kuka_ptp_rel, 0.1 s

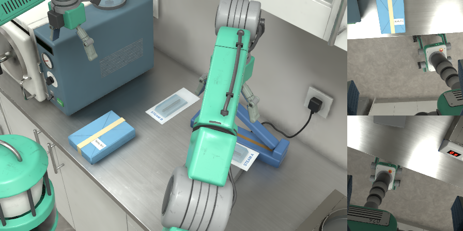R joints 151 -2 32 40 -15 -113 23, 497 -150 496, 0 0 -100, 0 -100 0, 116. L joints 163 14 24 66 -20 -103 16, 465 287 466, 0 0 -100, 0 -100 0, 116. Torso joints 305. Base. Camera -140 -473 1161, 58 42 -70, 60 -80 2

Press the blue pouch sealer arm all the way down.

R: PTP_REL {A1 0.05, A2 0.06, A3 0.00, A4 0.11, A5 0.00, A6 0.05, A7 0.00}
L: PTP_REL {A1 -0.56, A2 -0.40, A3 0.37, A4 0.41, A5 -0.01, A6 2.43, A7 0.10}
L: GRIP(76.0)
